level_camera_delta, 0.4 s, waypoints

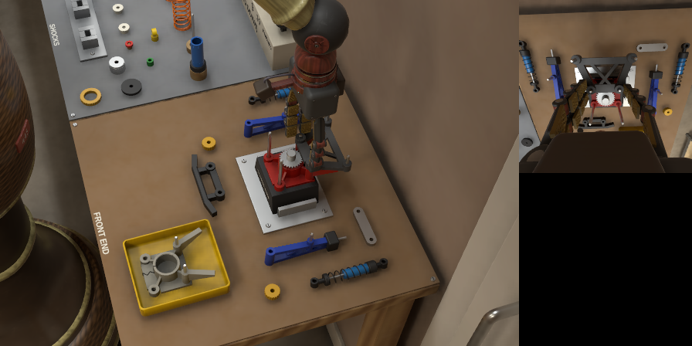R 105 1076 823, 0 100 0, 31 0 -95, 69. Camera 1191, 2 82 58, 100 -2 0

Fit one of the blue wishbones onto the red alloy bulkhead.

R500500501500500500515
